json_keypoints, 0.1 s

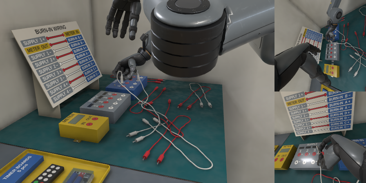R 582 -141 117, 6 70 -71, 95 -25 -17, 0, tips 16 37 107, 25 58 110, 6 45 63, -14 43 56. L 490 75 332, 12 18 -98, -62 78 7, 96, tips 17 13 122, 29 -106 123, 6 -107 125, -18 -107 121. Base. Camera 252 762 424, 26 -90 -35, -96 -28 0
{"right": {"points": [575.6, -225.5, 201.7, 572.7, -138.7, 118.2, 591.8, -143.7, 114.8], "thumb": [15.6, 36.6, 107.4], "index": [24.9, 57.9, 109.8], "middle": [5.6, 45.4, 63.3], "ring": [-13.5, 42.7, 56.3]}, "left": {"points": [475.9, 54.2, 449.7, 453.8, 120.7, 336.3, 525.8, 30.1, 328.5], "thumb": [16.9, 12.6, 122.0], "index": [29.1, -106.0, 123.5], "middle": [5.6, -106.9, 124.6], "ring": [-18.0, -107.0, 121.0]}, "base": [0.0, 0.0, 0.000]}

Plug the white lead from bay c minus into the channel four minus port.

{"right": {"points": [578.3, -228.3, 192.2, 577.6, -142.3, 107.9, 597.3, -147.2, 105.2], "thumb": [20.1, 51.6, 99.3], "index": [23.9, 42.4, 99.8], "middle": [5.6, 44.9, 63.6], "ring": [-13.4, 42.1, 56.8]}, "left": {"points": [476.1, 54.5, 449.6, 454.0, 120.9, 336.2, 526.0, 30.3, 328.4]}}
